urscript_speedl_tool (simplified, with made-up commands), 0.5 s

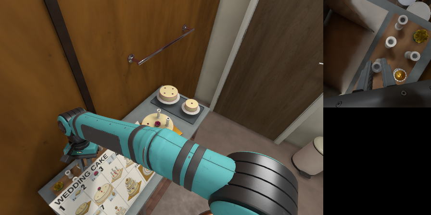R -267 674 283, 4 94 -34, -99 0 -11, 17. Camera 763, 4 72 69, 100 -6 0

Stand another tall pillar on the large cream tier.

speedl(in_tool([0.004, -0.054, -0.141, -0.05, -0.08, 0.05]), a=5)
rq_move(226)
